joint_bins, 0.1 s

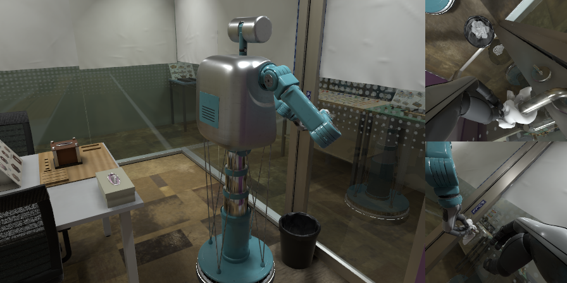R joints 10 53 -35 122 3 -19 44, 456 -161 1042, 54 35 -77, 64 42 64, 30, tips 15 24 124, 24 69 126, 7 70 125. L joints 74 15 -113 88 4 -56 -60, 570 19 991, 99 -11 3, 0 26 97, 0, tips 13 -43 124, 21 -52 125, 4 -51 125. Torso joints 432. Base. Camera -866 -1213 1517, 48 81 -34, 86 -52 -2

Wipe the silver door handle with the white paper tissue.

128 128 128 128 128 128 128 80 128 128 128 128 128 128 128 128 128 129 135 126 133 125 130 130 0 128 128 128 128 128 128 128 128 128 129 128 128 128
